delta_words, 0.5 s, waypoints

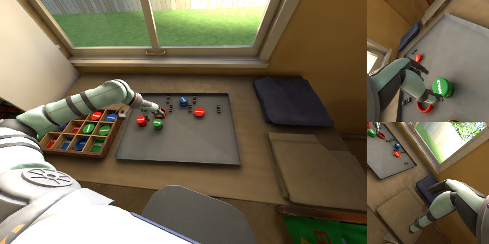R 414 205 9, 0 100 -1, -7 1 100, 81, tips 13 -10 103, 18 89 104, 3 90 105. L -156 470 336, 0 100 0, -99 0 -16, 40, tips 13 -3 104, 12 -75 105, 5 -36 62. Camera 548, -5 83 55, 100 6 0

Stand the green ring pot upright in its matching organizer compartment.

R right 0 tipaway 0 L down 45 away 1 tipaway 0 open 1t500500500i500501500m500500500
